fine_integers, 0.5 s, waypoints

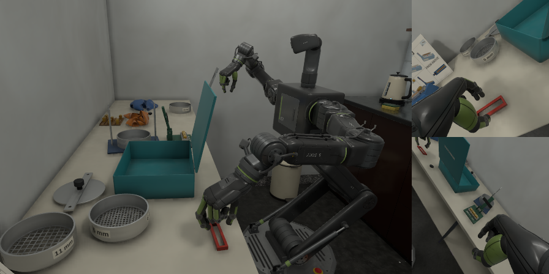R 311 -245 235, 1 -1 -100, 94 33 0, 13, tips 15 27 124, 15 67 126, 7 43 74, -10 40 66, -22 39 60. L 556 540 50, 0 0 -100, -100 0 0, 40, tips 15 -19 124, 24 -74 126, 6 -74 125, -10 -40 66, -21 -39 59. Base. Camera 713 1080 477, -20 -92 -34, -98 21 3
31145,-24544,23535,18072,25541,-61,1337,1470,2702,12389,1473,6736,12581,661,4343,7373,-1023,4045,6559,-2160,3913,5952,55644,53977,4972,22169,-22201,-1,3991,1522,-1918,12441,2387,-7378,12594,624,-7439,12533,-966,-4034,6578,-2086,-3904,5939,0,0,0

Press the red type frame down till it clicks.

31134,-24553,23537,18079,25550,-61,1356,1488,2764,12414,1461,6704,12574,648,4372,7358,-1025,4043,6512,-2078,3865,5961,55583,53950,4552,22212,-22200,-1,3988,1536,-1919,12443,2384,-7385,12592,599,-7473,12535,-969,-4034,6578,-2059,-3906,5952,5,-4,1
